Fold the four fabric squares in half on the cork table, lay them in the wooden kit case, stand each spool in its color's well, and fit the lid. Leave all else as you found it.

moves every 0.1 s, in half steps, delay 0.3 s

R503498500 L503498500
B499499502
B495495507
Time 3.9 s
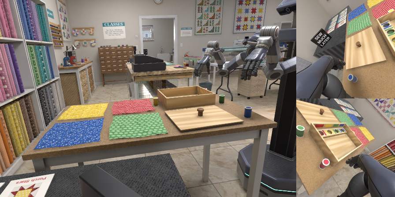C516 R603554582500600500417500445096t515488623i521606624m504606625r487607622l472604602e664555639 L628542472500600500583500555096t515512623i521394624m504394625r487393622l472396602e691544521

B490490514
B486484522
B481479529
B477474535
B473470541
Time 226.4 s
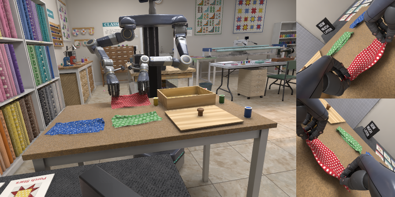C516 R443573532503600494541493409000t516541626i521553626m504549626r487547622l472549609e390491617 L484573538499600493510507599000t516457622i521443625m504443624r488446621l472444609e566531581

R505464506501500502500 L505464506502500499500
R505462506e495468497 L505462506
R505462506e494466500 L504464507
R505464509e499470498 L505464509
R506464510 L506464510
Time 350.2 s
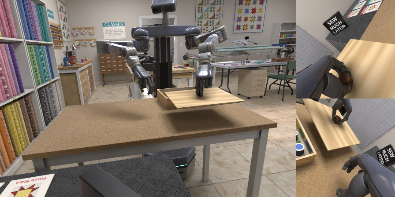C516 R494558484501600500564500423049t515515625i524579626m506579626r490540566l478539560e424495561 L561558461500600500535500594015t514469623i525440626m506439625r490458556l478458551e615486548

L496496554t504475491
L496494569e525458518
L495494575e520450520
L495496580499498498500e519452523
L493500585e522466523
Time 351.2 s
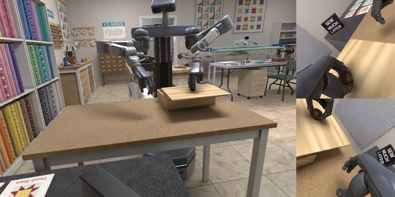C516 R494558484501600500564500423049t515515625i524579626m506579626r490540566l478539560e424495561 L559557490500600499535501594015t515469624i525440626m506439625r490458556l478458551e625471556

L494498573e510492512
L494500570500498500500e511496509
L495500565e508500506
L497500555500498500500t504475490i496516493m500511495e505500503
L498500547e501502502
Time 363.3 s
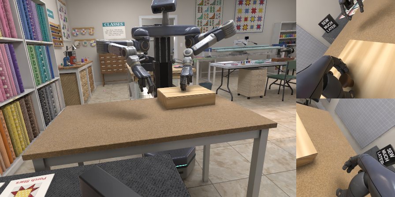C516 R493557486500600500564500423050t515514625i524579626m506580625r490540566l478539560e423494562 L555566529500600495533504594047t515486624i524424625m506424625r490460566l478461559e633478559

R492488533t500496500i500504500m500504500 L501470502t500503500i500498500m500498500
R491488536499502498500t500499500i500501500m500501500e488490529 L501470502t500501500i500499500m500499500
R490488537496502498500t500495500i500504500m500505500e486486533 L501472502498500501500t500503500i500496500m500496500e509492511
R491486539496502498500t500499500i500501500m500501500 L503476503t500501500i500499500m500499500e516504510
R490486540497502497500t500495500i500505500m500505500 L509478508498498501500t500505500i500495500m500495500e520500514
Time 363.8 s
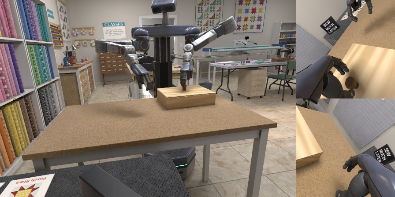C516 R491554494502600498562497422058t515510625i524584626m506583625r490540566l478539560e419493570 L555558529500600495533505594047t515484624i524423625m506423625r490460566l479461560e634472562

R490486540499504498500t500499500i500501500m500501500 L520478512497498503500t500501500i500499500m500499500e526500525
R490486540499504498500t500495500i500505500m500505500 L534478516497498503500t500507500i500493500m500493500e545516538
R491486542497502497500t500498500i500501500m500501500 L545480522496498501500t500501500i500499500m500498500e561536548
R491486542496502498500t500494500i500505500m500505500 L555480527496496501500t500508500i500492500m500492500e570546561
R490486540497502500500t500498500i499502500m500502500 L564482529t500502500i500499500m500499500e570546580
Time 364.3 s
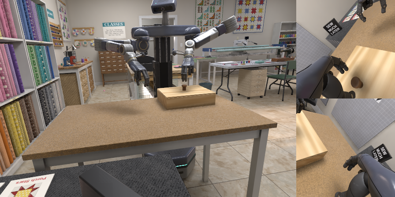C516 R488551503504600495560493420066t515506625i524588626m506588625r490540566l478539560e415490581 L557552530499600493532507594054t515488624i524418625m506418625r490460566l479461560e638471566

R491486539499502498500t500495500i499505500m500505500 L571484531497498503500t500508500i500492500m500493500e572546604
R490486537497502497500t500498500i500502500m500502500 L575484536497498503500t500503500i500499500m500499500e564542622
R491488536t500496500i500504500m500505500 L576486538497498503500t500508500i500493500m500493500e548518635
R491490536499502498500t500498500i500502500m500502500 L578490536497498500500t500503500i500498500m500499500e530488640
R490490532499502498500t500496500i500504500m500504500 L577492535497498500500t500506500i500493500m500493500e511474643
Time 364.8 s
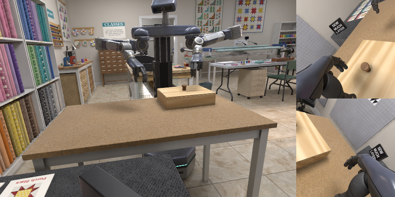C516 R485548514505600492558490419076t515501625i523592626m506592625r490540566l478539560e412489594 L572547537498599490530510595068t515494624i524412625m506412625r490460566l479461560e657482586

R492490528499502498500t500498500i500502500m500502500 L572494533498498501500t500501500i500498500m500498500e497472639
R492490525499502498500t500498500i500502500m500503500 L568496531498498501500t500504500i500495500m500494500
R494492524i500501500 L561498529498498501500e475482610
R496496517499500498500 L542498519e480490572
L519498507
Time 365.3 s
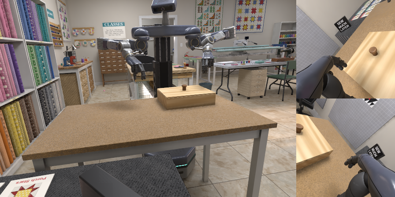C516 R483544523507599490556487418087t515495625i524598626m506598625r490540566l478539560e412488606 L595544547496599487528513595083t515503625i524404626m507404625r490460566l479461560e664480624

hold
hold
hold
hold
hold
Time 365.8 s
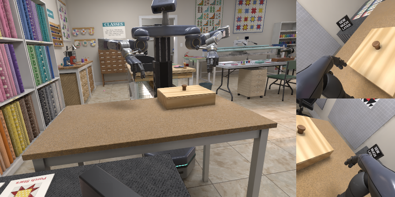C516 R482544526508599489556486418089t515495625i524599626m506599625r490540566l478539560e413489612 L602544550496599487527514595089t515505624i524401625m507401625r490460566l479461560e660477640

L498500504
hold
hold
hold
hold
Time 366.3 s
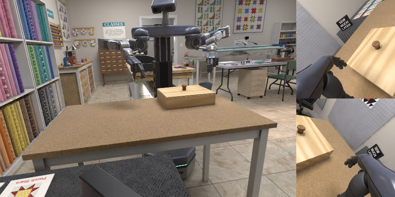C516 R482544525508599489556486418089t515495625i524599626m506599625r490540566l478539560e413489611 L602544550496599487527514595089t515505624i524401625m507401625r490460566l479461560e660477640

hold
hold
hold
hold
hold
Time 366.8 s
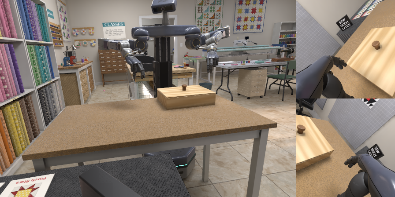C516 R482544525508599489556486418089t515495625i524599626m506599625r490540566l478539560e413489611 L602544550496599487527514595089t515505624i524401625m507401625r490460566l479461560e660477640

hold
hold
hold
hold
hold
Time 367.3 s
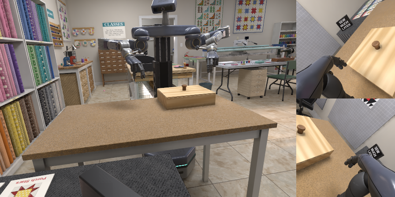C516 R482544525508599489556486418089t515495625i524599626m506599625r490540566l478539560e413489611 L602544550496599487527514595089t515505624i524401625m507401625r490460566l479461560e660477640

done
